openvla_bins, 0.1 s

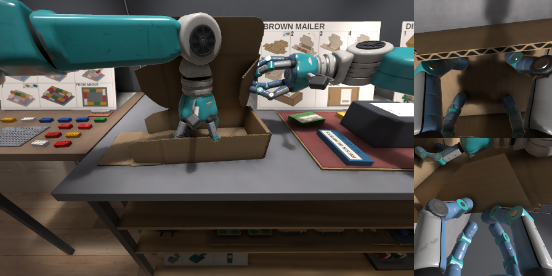R 113 -143 366, -97 5 25, 0 -98 18, 32, tips 0 -25 124, 6 0 117, 0 20 123, -20 0 123. L -20 9 377, -1 81 59, -72 41 -56, 70, tips 0 42 123, 33 0 122, 0 -41 123, -46 0 123. Base. Head 0 36. Camera 241, 0 -81 -58

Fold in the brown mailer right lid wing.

128 128 128 128 128 128 29 128 128 128 127 128 128 128 128 127 129 128 127 128 128 128 128 128 128 139 128 127 128 130 128 128 128 128 128 129 128 128 128 128 128 128 128
